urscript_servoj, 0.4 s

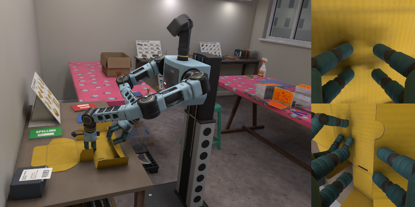R joints 65 8 -102 100 19 -88 -78, 453 52 75, 69 -1 -73, -73 0 -69, 31, tips 18 -23 131, 19 24 131, -19 20 130, -19 -22 131. L joints 70 9 -90 45 -89 64 -57, 572 33 23, 1 -26 -96, -1 -96 26, 23, tips 19 19 131, 19 -20 131, -19 -19 131, -19 19 131. Torso joints 693. Base. Camera 704 1252 729, -36 -87 -34, -93 36 6
servoj([1.1270, 0.1317, -1.7799, 1.7419, 0.3363, -1.5438, -1.3602]) # right
rq_move(185) # right
set_thumb([0.018, -0.023, 0.131]) # right
set_index([0.019, 0.024, 0.131]) # right
set_middle([-0.019, 0.020, 0.130]) # right
set_ring([-0.019, -0.022, 0.131]) # right
servoj([1.2153, 0.1533, -1.5744, 0.7941, -1.5599, 1.1220, -0.9875]) # left
rq_move(203) # left
set_thumb([0.019, 0.019, 0.131]) # left
set_index([0.019, -0.020, 0.131]) # left
set_middle([-0.019, -0.019, 0.131]) # left
set_ring([-0.019, 0.019, 0.131]) # left
set_torso([0.693])
set_base([0.000, 0.000, 0.0000])

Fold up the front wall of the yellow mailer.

servoj([1.1830, 0.1778, -1.6446, 1.8644, 0.5412, -1.6352, -1.4463]) # right
rq_move(164) # right
set_thumb([0.018, -0.027, 0.131]) # right
set_index([0.019, 0.028, 0.132]) # right
set_middle([-0.019, 0.029, 0.131]) # right
set_ring([-0.019, -0.027, 0.131]) # right
servoj([1.1922, 0.1398, -1.5701, 0.7538, -1.5509, 1.1077, -1.0244]) # left
rq_move(191) # left
set_thumb([0.019, 0.019, 0.130]) # left
set_index([0.019, -0.025, 0.133]) # left
set_middle([-0.019, -0.043, 0.134]) # left
set_torso([0.692])
